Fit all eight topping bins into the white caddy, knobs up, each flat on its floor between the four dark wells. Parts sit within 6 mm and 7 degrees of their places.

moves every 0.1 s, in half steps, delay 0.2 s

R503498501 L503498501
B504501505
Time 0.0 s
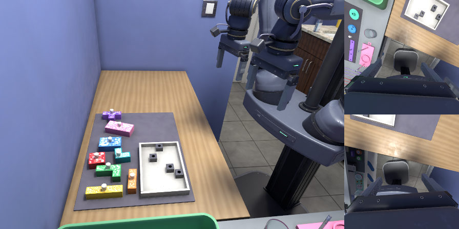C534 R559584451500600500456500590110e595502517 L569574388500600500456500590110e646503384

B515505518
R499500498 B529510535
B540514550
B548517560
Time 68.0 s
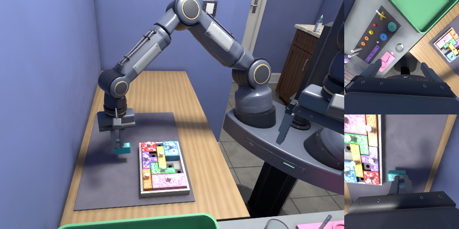C534 R465631398500600500404500472013e514531445 L574574331500600500428500569110e648503353

R546490499500578500500
R550498499500586500500
R550498499500588500500
R550498499500590500500
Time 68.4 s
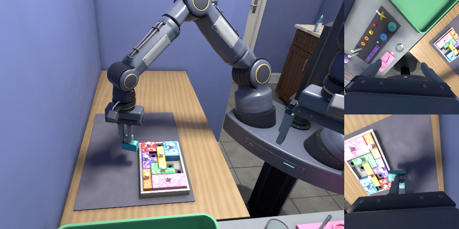C534 R472628398500600500401500517013e518525444 L574574331500600500428500569110e648503353

R550498499499590498500
R552498498499590498500
R552498498500590500500
R550498499500590500500
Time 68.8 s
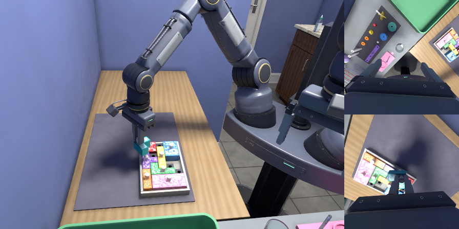C534 R483628398500600500434500575013e525519441 L574574331500600500428500569110e648503353

R551498501500592500500
R550498499500590500500
R552498498500590500500
R550498499500590500500
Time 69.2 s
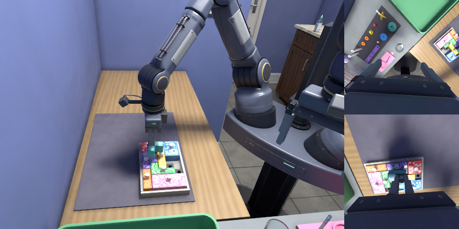C534 R495628398500600500505500600013e534513436 L574574331500600500428500569110e648503353

R550498499499590498500
R550498499499590498500
R550498499500588500500e533486485
R546498499500582500500
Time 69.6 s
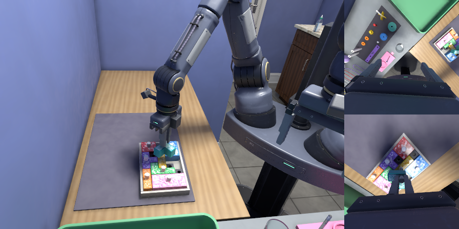C534 R506628397500600500567500574013e542509433 L574574331500600500428500569110e648503353

R539500499500570500500
R529508500500550500500
R518518501500530500500
R509528500500514500500
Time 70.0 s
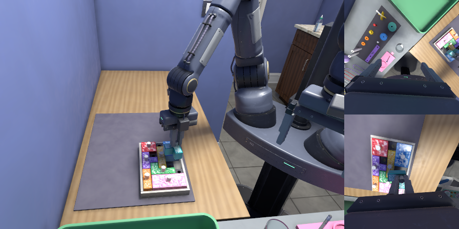C534 R514628397500600500594500535013e547507431 L574574331500600500428500569110e648503353

R503534503
R501520502
hold
hold
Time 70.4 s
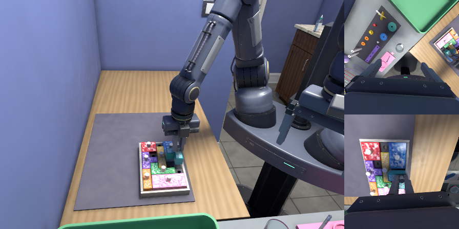C534 R515635397500600500597500526013e546509425 L574574331500600500428500569110e648503353

R501500502
R501502502
R503504501
R503506501
R501508502
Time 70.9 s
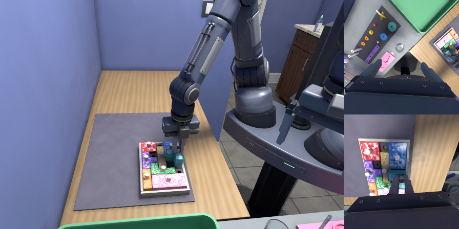C534 R515635397500600500597500526013e546510425 L574574331500600500428500569110e648503353

R501510502
R501510502
R503508501
R503508501
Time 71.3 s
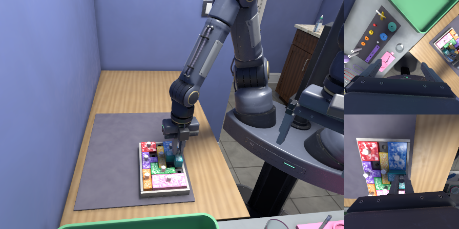C534 R515637397500600500597500526013e545511424 L574574331500600500428500569110e648503353

R501510502
R501510502
R500508500
R502508499
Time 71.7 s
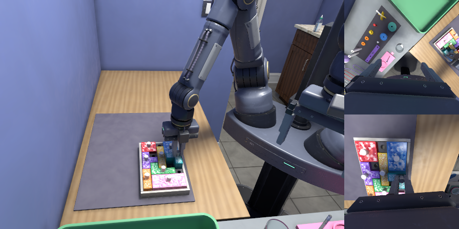C534 R515640397500600500597500526013e544512422 L574574331500600500428500569110e648503353

R503508501
R501508502
R501510502
R501508502
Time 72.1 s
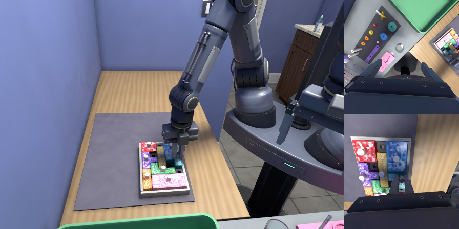C534 R515642397500600500597500526013e543513421 L574574331500600500428500569110e648503353

R501504502
hold
hold
R501498502
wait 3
R503498501500500500515
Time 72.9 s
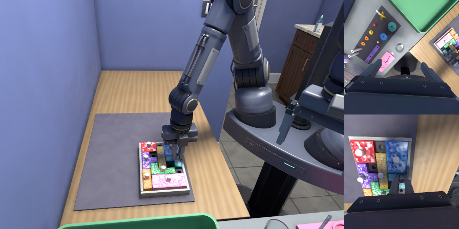C534 R515643397500600500597500526013e542514420 L574574331500600500428500569110e648503353

hold
hold
R500500500
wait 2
R503490501
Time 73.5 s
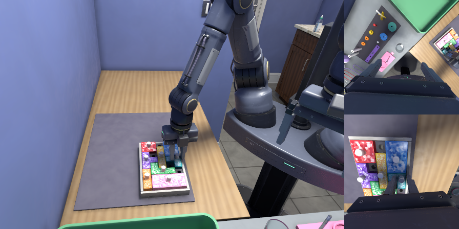C534 R515643397500600500597500526028e542514419 L574574331500600500428500569110e648503353

R503474501
R503462501
R503456503
R504448505500500500532
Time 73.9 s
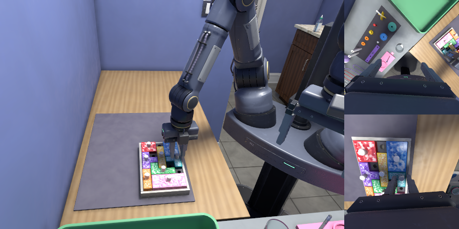C534 R515640397500600500597500526028e543513421 L574574331500600500428500569110e648503353

R508422507
R517404514
R527398521
R532410527
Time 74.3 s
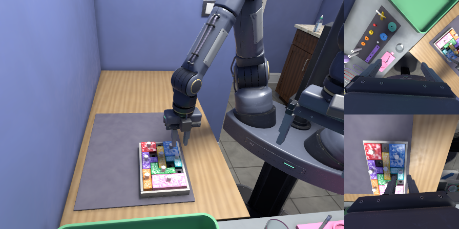C534 R517623399500600499597500526044e553504434 L574574331500600500428500569110e648503353

R533438529
R532462527
R525480521
R517490512
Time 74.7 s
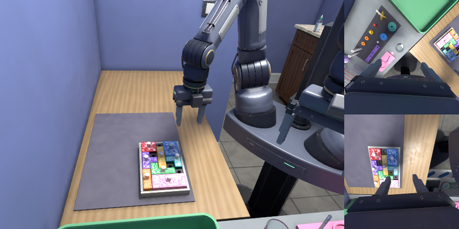C534 R523609404500600499597500526060e559500450 L574574331500600500428500569110e648503353

R509496505
hold
hold
hold
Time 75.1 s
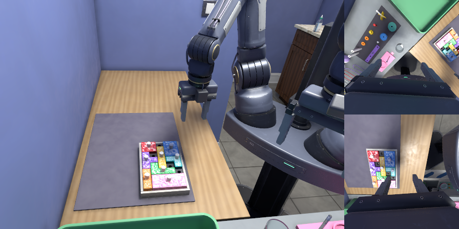C534 R526607406500600500597500526060e560500457 L574574331500600500428500569110e648503353

hold
hold
hold
hold
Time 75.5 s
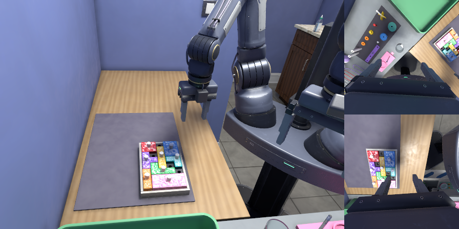C534 R526607406500600500597500526060e560500457 L574574331500600500428500569110e648503353

hold
hold
hold
hold
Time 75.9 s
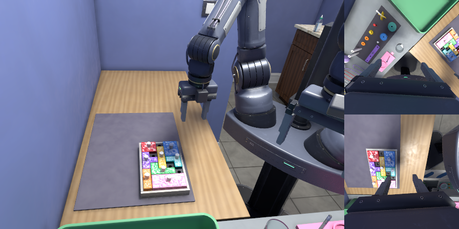C534 R526607406500600500597500526060e560500457 L574574331500600500428500569110e648503353

done
